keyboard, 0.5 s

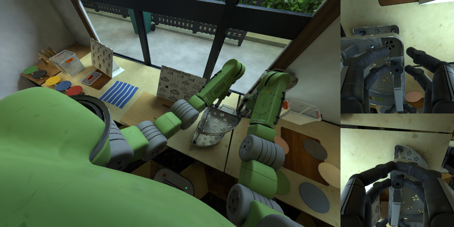R 434 584 361, 0 100 0, -36 0 -93, 0, tips 18 -9 143, 18 3 142, -18 18 146, -18 -17 146. L 283 583 438, 0 100 1, 54 -1 84, 29, tips 18 22 147, 18 -22 146, -18 -23 147, -18 22 146. Base. Camera 902, 0 85 53, 100 0 0

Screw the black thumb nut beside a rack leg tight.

R> a11 s10 e49 z14 thumb 0 -12 5 index 0 18 8 middle 0 17 7 ring 0 -17 8 L> a1 s15 q49 x10 thumb 0 -5 0 index 0 5 0 middle 0 5 0 ring 0 -3 0
